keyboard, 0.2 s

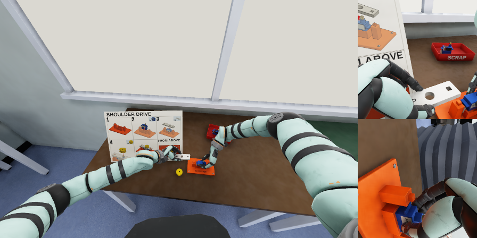R 130 631 325, -63 77 5, -9 -1 -100, 15, tips 13 24 104, 18 51 105, 3 52 105. L 4 584 340, 74 67 -8, -11 0 -99, 13, tips 14 -21 104, 14 -56 106, 6 -38 53. Base. Camera 676, 0 68 74, 100 0 0

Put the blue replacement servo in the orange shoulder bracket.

R> f4 x14 L> x13
